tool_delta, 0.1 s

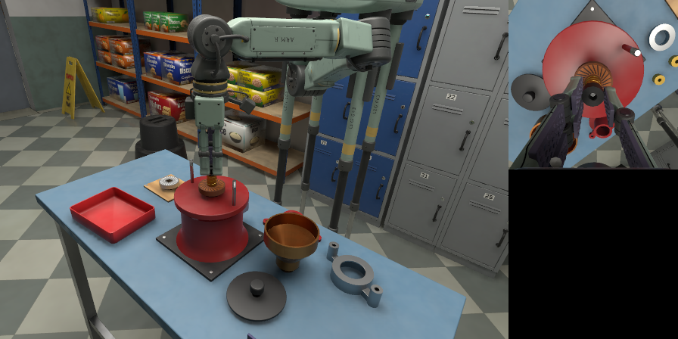R -75 307 598, 0 100 0, -6 0 100, 24. Camera 512, 2 47 88, 100 -5 0

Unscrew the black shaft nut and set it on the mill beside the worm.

R500500497500500500476
